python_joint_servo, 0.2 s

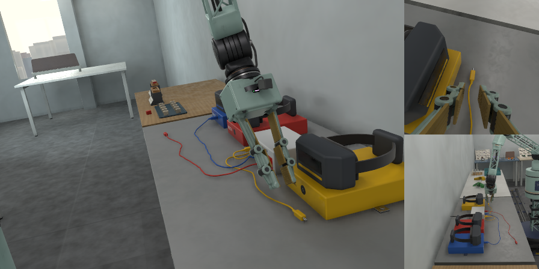R joints 49 59 105 -41 43 -20, 346 -597 75, -53 -8 -84, -14 99 0, 30. Torso joints 226. Camera -330 -309 430, 94 -17 -30, -22 -97 -14
arm.servo_j([0.856, 1.032, 1.825, -0.721, 0.755, -0.348])
arm.gripper.move(0.030)
torso.move(0.226)

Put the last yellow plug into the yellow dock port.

arm.servo_j([0.890, 1.050, 1.861, -0.800, 0.707, -0.308])
arm.gripper.move(0.023)
